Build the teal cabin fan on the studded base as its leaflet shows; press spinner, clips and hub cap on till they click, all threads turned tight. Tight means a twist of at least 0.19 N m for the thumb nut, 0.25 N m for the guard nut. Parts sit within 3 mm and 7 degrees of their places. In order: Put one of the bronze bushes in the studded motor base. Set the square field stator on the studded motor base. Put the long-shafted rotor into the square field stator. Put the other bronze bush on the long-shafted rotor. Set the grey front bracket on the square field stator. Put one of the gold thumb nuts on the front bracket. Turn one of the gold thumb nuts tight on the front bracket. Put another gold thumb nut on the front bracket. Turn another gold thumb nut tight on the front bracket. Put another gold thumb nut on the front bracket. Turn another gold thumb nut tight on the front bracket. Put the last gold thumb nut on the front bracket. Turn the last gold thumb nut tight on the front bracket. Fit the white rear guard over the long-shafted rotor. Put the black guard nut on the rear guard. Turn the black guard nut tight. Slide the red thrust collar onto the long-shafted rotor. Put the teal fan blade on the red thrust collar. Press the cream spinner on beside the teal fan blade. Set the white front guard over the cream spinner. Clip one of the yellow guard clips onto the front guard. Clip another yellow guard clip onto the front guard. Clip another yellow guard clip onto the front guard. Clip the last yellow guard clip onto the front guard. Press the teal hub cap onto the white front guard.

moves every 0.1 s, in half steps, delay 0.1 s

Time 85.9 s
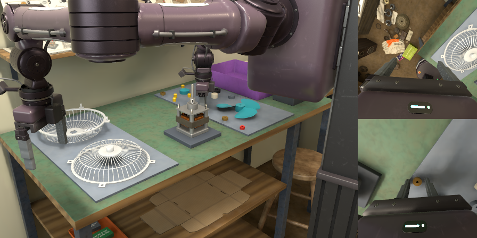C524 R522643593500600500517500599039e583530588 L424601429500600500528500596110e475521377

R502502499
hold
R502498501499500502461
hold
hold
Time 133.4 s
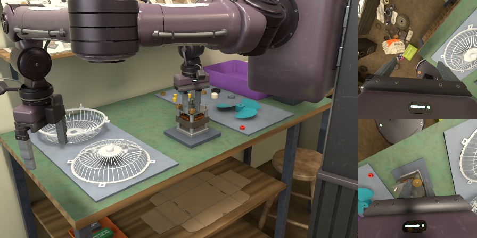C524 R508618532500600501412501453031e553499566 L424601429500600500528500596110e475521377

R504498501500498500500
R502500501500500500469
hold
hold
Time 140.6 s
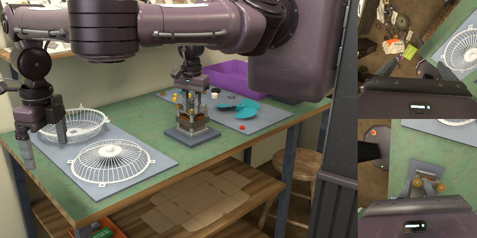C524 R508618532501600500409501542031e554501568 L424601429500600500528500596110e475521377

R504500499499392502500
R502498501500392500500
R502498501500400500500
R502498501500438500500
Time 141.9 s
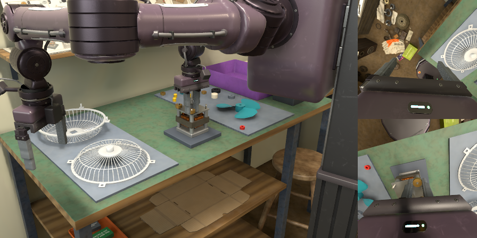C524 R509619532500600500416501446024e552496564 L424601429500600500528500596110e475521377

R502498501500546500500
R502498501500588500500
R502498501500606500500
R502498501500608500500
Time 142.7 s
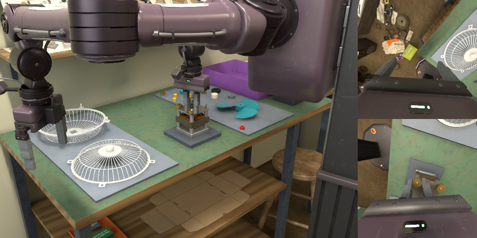C524 R508619532500600500418500558024e555506572 L424601429500600500528500596110e475521377

R504500501500608500500
R504500501500606500500
R504500501500606500500
R502500499500608500500e502524507
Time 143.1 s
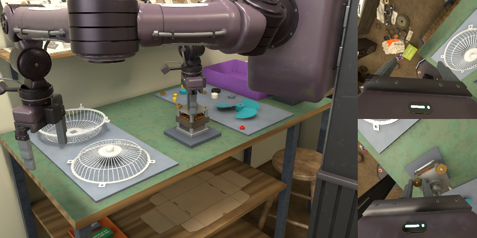C524 R508619532500600500488500599024e557512575 L424601429500600500528500596110e475520377

R502500499500608500500
R502500499500606500500
R502500499500608500500
R502500499500608500500e499522502
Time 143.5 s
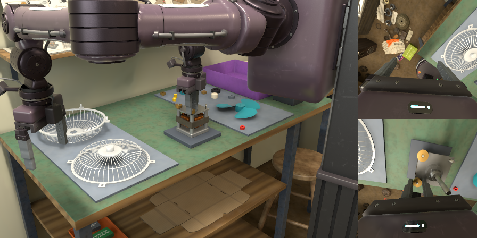C524 R508619532500600500565500576024e558518577 L424601429500600500528500596110e475521377

R502500499500608500500
R502500499500608500500
R502500499500608500500e495502496
R502500499498606499500e493494494
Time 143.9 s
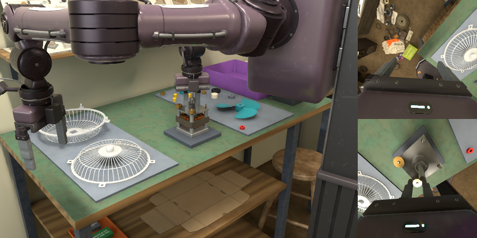C524 R509619532500600500600500503024e559523578 L424601429500600500528500596110e475521377

R502500499500608500500e499504502
R502500499500608500500e495500496
R502500501498608499500
R502500501498608499500e497502497
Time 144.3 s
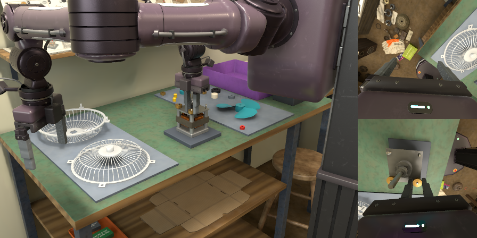C524 R509619532500600501569500428024e559522578 L424601429500600500528500596110e475521377

R502500501500608500500e495494496
R502500501500606500500
R502500501500608500500e501516502
R502500501500600500500
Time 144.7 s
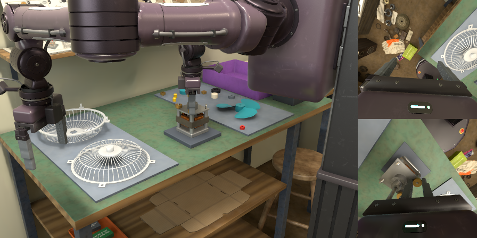C524 R509619532500600500494500400024e559523578 L424601429500600500528500596110e475520377

R502500501500562500500
hold
hold
hold
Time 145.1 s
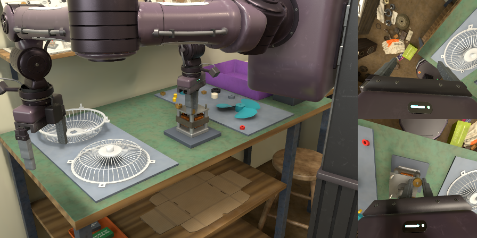C524 R509619532500600500448500415024e560526578 L424601429500600500528500596110e475520377

R502500501500500500510
R502500501500500500507
hold
hold
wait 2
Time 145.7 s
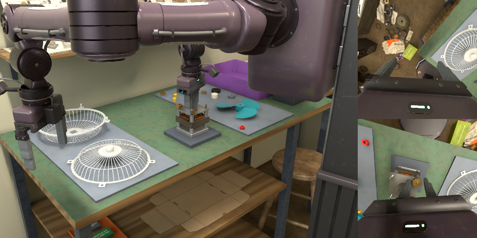C524 R508619532500600500448500415031e560526578 L424601429500600500528500596110e475520377

R504498499500476500500
R504498501499436502500
R502498501499410502500e497484497
R502498501500400500500
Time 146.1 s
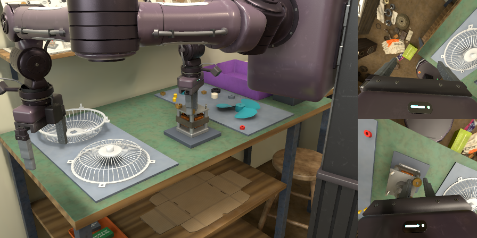C524 R509619532500600500469500405031e560525578 L424601429500600500528500596110e475520377

R504500499500400500500e490476491
R502498499500400500500
R502498501500400500500
R502500501499400502500
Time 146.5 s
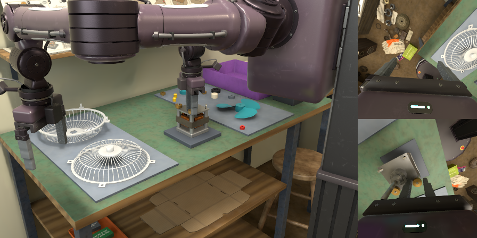C524 R509619532500600500544500410031e558520577 L424601429500600500528500596110e475521377

R504500501499400502500e494476492
R504498501500400500500
R502498501500400500500
R502498499500402500500e491478489
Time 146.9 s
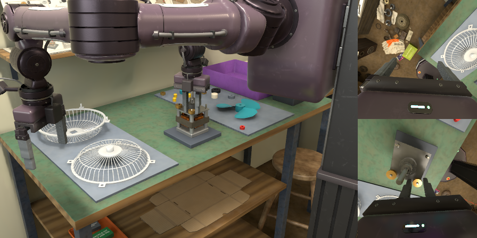C524 R509619532500600500594500467031e557515576 L424601429500600500528500596110e475521377

R504498499499400502500
R502498501499400502500
R502500501500400500500e490474485
R502498501500400500500
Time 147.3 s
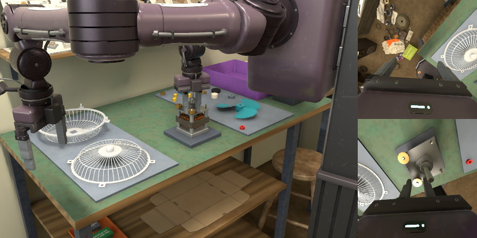C524 R509619532500600500591500542031e556510574 L424601429500600500528500596110e475520377

R502498501499400502500
R504498501499400502500e492472483
R504500501500424500500
R502498501500466500500
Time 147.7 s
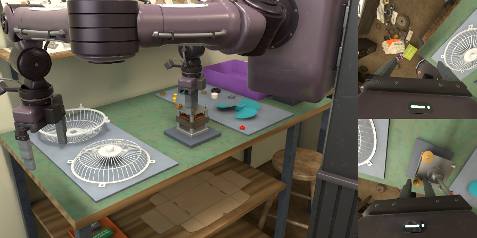C524 R508619532500600500535500594031e555504570 L424601429500600500528500596110e475521377

R502498501500492500500
R504500501
R504500501500502500469
hold
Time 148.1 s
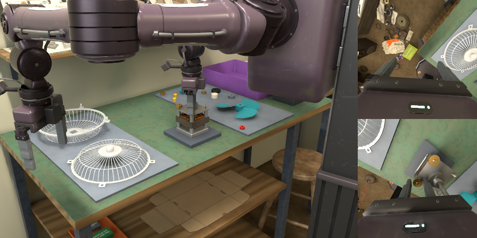C524 R508619532500600500520500598031e554502569 L424601429500600500528500596110e475521377

hold
hold
hold
hold
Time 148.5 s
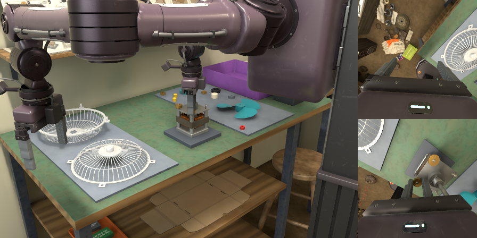C524 R508619532500600500521500598022e554503569 L424601429500600500528500596110e475521377

R502498499499522502500
R502498499500562500500
R502498499500590500500
R502500499500598500500e504526514
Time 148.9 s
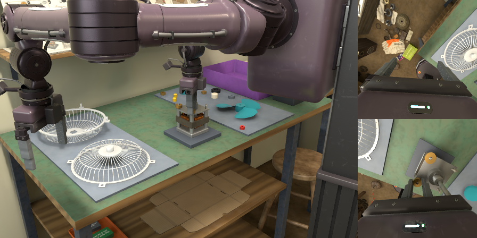C524 R508619532500600500542500591022e555505570 L424601429500600500528500596110e475521377

R502500499500598500500
R502500501500600500500
R502500501500600500500e505524512
R502500501500598500500
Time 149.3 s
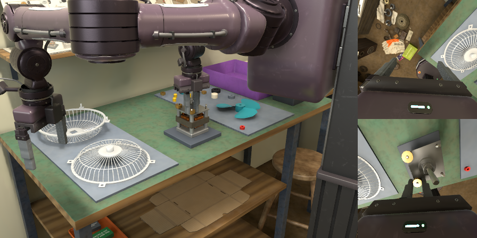C524 R509619532500600500593500536022e556511574 L424601429500600500528500596110e475521377

R502500501500598500500
R502500501500600500500e501522504
R502500501500600500500
R502500501500600500500
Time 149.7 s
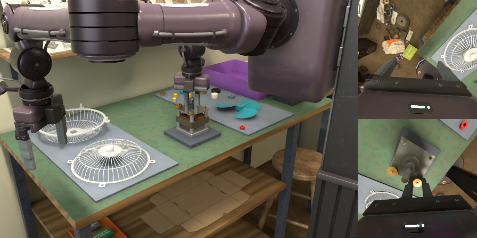C524 R509619532500600500593500462022e558515576 L424601429500600500528500596110e475521377

R502500501500578500500
R502500501500538500500
hold
hold
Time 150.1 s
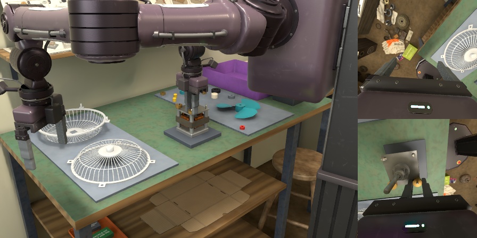C524 R508619532500600500561500421023e558519577 L424601429500600500528500596110e475521377

R504500501500502500510
R504500501500502500508
hold
hold
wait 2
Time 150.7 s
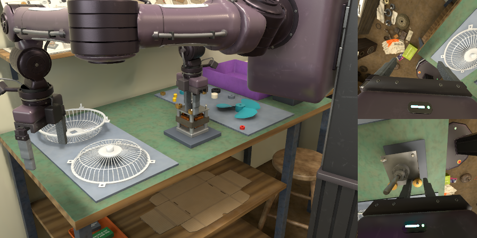C524 R509619532500600500560500420031e558519577 L424601429500600500528500596110e475521377

R502496499
R502484499
R499470502500500500508
R491448510e505464497
R479434523e503438488
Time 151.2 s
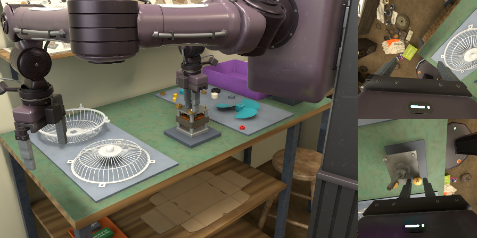C524 R508616532500600500560500420031e559518577 L424601429500600500528500596110e475521377

R461446549e501448488
R447470574503500497500e489476486
R456496595510500486500e464494473
R471516606519496476500e439500453
